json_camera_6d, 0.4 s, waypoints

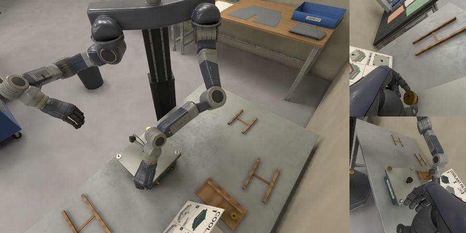R -436 20 794, 5 65 76, 100 0 -6, 40, tips 15 19 124, 21 74 126, 4 74 125, -13 75 122, -28 76 109. L -129 288 799, 5 65 76, 47 -69 55, 17, tips 16 -25 124, 15 -70 125, 6 -44 70, -10 -41 62, -22 -41 55. Base. Camera 916, -5 -65 -76
{"right": {"position": [-0.436, 0.020, 0.794], "rotation": [0.043, -0.764, 0.644, 0.998, 0.003, -0.064], "gripper": 0.040, "thumb": [0.015, 0.019, 0.124], "index": [0.021, 0.074, 0.126], "middle": [0.004, 0.074, 0.125], "ring": [-0.013, 0.075, 0.122], "little": [-0.028, 0.076, 0.109]}, "left": {"position": [-0.129, 0.288, 0.799], "rotation": [-0.882, -0.326, 0.339, 0.467, -0.690, 0.552], "gripper": 0.017, "thumb": [0.016, -0.025, 0.124], "index": [0.015, -0.070, 0.125], "middle": [0.006, -0.044, 0.070], "ring": [-0.010, -0.041, 0.062], "little": [-0.022, -0.041, 0.055]}, "base": [0.000, 0.000, 0.000]}

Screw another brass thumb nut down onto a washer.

{"right": {"position": [-0.436, 0.020, 0.794], "rotation": [0.043, -0.764, 0.644, 0.998, 0.003, -0.064], "gripper": 0.040, "thumb": [0.015, 0.019, 0.124], "index": [0.021, 0.074, 0.126], "middle": [0.004, 0.073, 0.125], "ring": [-0.013, 0.075, 0.122], "little": [-0.028, 0.077, 0.109]}, "left": {"position": [-0.130, 0.288, 0.799], "rotation": [-0.882, -0.326, 0.339, 0.468, -0.690, 0.552], "gripper": 0.000, "thumb": [0.013, -0.039, 0.121], "index": [0.017, -0.055, 0.123], "middle": [0.006, -0.044, 0.069], "ring": [-0.010, -0.041, 0.061], "little": [-0.022, -0.041, 0.056]}, "base": [0.000, 0.000, 0.000]}
